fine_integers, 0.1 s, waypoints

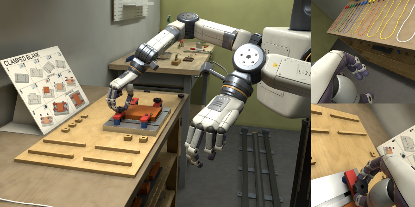R 616 -206 90, 4 4 -100, 96 29 5, 25, tips 14 28 123, 24 68 125, 6 68 125, -10 43 56, -22 42 51. L 505 413 167, 4 0 -100, -85 -53 -4, 32, tips 15 -23 124, 23 -70 126, 6 -70 125, -10 -40 66, -22 -39 59. Base. Camera 752 1081 494, -20 -94 -29, -98 20 3
61639,-20568,8992,18647,25186,865,2493,1376,2807,12346,2375,6771,12507,594,6830,12464,-997,4272,5560,-2204,4212,5077,50471,41253,16696,-27255,15142,-538,3210,1481,-2328,12449,2347,-7043,12580,625,-7033,12545,-996,-4018,6569,-2161,-3937,5949,0,0,0

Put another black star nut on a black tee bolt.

61767,-20583,8900,26879,15668,779,986,1878,5407,11447,2166,5364,12104,621,5499,11976,-1045,4217,5563,-2167,4218,5092,50492,41310,16567,-27232,15173,-451,3100,1496,-2334,12450,2347,-6996,12481,622,-7027,12548,-998,-4023,6584,-2146,-3956,5880,-3,-25,2
